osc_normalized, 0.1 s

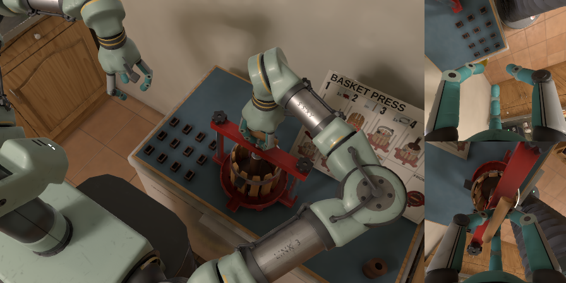R 473 -143 274, 0 0 -100, -100 9 0, 13, tips 0 -15 147, 14 7 147, -10 8 147. L 391 191 340, 0 -1 -100, -100 -10 0, 46, tips 0 31 146, 27 -16 147, -27 -15 147. Base. Camera 46 -312 990, 42 31 -85, 56 -83 -3

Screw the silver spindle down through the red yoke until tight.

[0.000, 0.000, 0.000, 0.001, -0.003, -0.038, 0.68, 0.000, 0.000, 0.000, 0.000, 0.000, 0.000, 0.000, 0.000, 0.000, 0.000, 0.000, 0.000, 0.000, 0.000, 0.000, 0.36, 0.000, 0.000, 0.000, 0.000, 0.000, 0.000, 0.000, 0.000, 0.000, 0.000, 0.000, 0.000]
